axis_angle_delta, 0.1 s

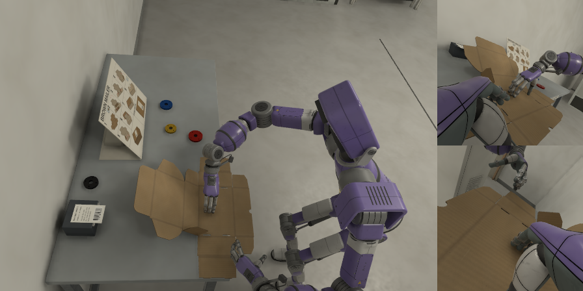R 550 -40 796, 1 1 -100, 3 100 1, 96, tips 15 -12 123, 21 106 124, 4 107 125, -13 107 121. L 414 212 850, -27 -82 -51, -90 39 -16, 96, tips 15 12 123, 22 -105 124, 4 -106 125, -12 -107 122. Base. Camera 684 690 2054, -11 -63 -77, -99 4 11

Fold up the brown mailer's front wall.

right position: 0.0 -0.3 -1.3; rotation: -0.94 0.23 -0.24 3.2; thumb: 0.0 0.0 0.0; index: 0.0 0.0 0.0; middle: -0.5 -0.2 0.2; ring: -0.1 -0.1 0.0
left position: -4.9 -3.3 -0.4; rotation: -0.89 0.23 0.40 17.6; gripper: 9.6; thumb: 0.0 0.0 0.0; index: 0.0 0.0 0.1; middle: 0.0 0.0 0.0; ring: 0.0 -0.1 0.0
base: 0.0 0.0 0.0
